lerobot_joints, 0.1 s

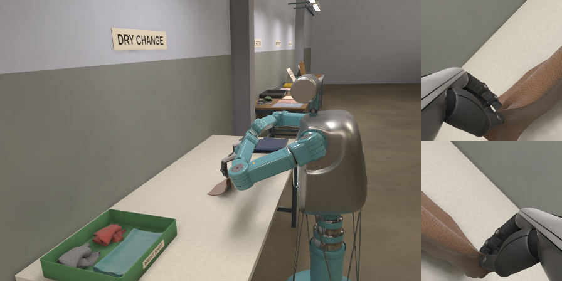R joints 92 48 -85 127 47 -86 81, 495 -161 939, 3 0 -100, 100 -1 3, 0, tips 15 36 125, 22 51 126, 6 51 126. L joints 75 21 -72 117 32 -103 77, 492 38 917, 3 1 -100, -100 1 -3, 2, tips 17 -40 123, 23 -57 125, 5 -56 125. Torso joints 251. Base. Camera 9 1553 1539, 34 -90 -26, -94 -34 -5
{"right_j1.pos": 92.1, "right_j2.pos": 47.6, "right_j3.pos": -84.9, "right_j4.pos": 127.4, "right_j5.pos": 47.0, "right_j6.pos": -85.6, "right_j7.pos": 80.7, "right_grip.pos": 0, "right_thumb_x.pos": 14.6, "right_thumb_y.pos": 36.3, "right_thumb_z.pos": 124.5, "right_index_x.pos": 21.9, "right_index_y.pos": 51.2, "right_index_z.pos": 125.9, "right_middle_x.pos": 6.2, "right_middle_y.pos": 51.2, "right_middle_z.pos": 125.6, "left_j1.pos": 75.0, "left_j2.pos": 20.7, "left_j3.pos": -72.1, "left_j4.pos": 116.5, "left_j5.pos": 32.0, "left_j6.pos": -102.8, "left_j7.pos": 77.5, "left_grip.pos": 2, "left_thumb_x.pos": 16.7, "left_thumb_y.pos": -39.8, "left_thumb_z.pos": 123.0, "left_index_x.pos": 22.7, "left_index_y.pos": -57.2, "left_index_z.pos": 125.1, "left_middle_x.pos": 4.8, "left_middle_y.pos": -56.1, "left_middle_z.pos": 124.6, "t1.pos": 251.1, "forward.pos": 0.0, "left.pos": 0.0, "turn_left.pos": 0.0}

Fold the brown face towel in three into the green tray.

{"right_j1.pos": 93.2, "right_j2.pos": 47.3, "right_j3.pos": -84.1, "right_j4.pos": 126.6, "right_j5.pos": 47.5, "right_j6.pos": -85.9, "right_j7.pos": 79.8, "right_grip.pos": 0, "right_thumb_x.pos": 18.6, "right_thumb_y.pos": 66.3, "right_thumb_z.pos": 110.9, "right_index_x.pos": 19.2, "right_index_y.pos": 31.1, "right_index_z.pos": 115.8, "right_middle_x.pos": 5.0, "right_middle_y.pos": 41.7, "right_middle_z.pos": 120.4, "left_j1.pos": 77.1, "left_j2.pos": 20.3, "left_j3.pos": -70.1, "left_j4.pos": 116.1, "left_j5.pos": 33.3, "left_j6.pos": -103.8, "left_j7.pos": 76.2, "left_grip.pos": 0, "left_thumb_x.pos": 18.3, "left_thumb_y.pos": -64.0, "left_thumb_z.pos": 111.9, "left_index_x.pos": 19.6, "left_index_y.pos": -40.8, "left_index_z.pos": 117.6, "left_middle_x.pos": 5.0, "left_middle_y.pos": -48.7, "left_middle_z.pos": 121.2, "t1.pos": 251.1, "forward.pos": 0.0, "left.pos": -0.2, "turn_left.pos": 0.0}
